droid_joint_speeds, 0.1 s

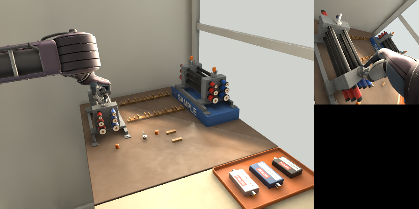R joints 96 32 -111 121 44 -68 87, 480 -28 151, 4 -3 -100, 97 25 3, 5, tips 13 26 104, 14 50 105, 5 37 56, -9 35 50, -18 34 45. Torso joints 698. Base. Camera 197 -841 529, 49 75 -44, 82 -57 -7

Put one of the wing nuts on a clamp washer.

[-0.05, 0.01, -0.02, -0.03, -0.06, 0.03, -0.01, 1.00, 0.000, 0.000, 0.000, 0.000, 0.000, 0.000, 0.000, 0.000, 0.000, 0.000, 0.000, 0.000, 0.000, 0.000, 0.000, 0.000, 0.000, 0.000, 0.00]
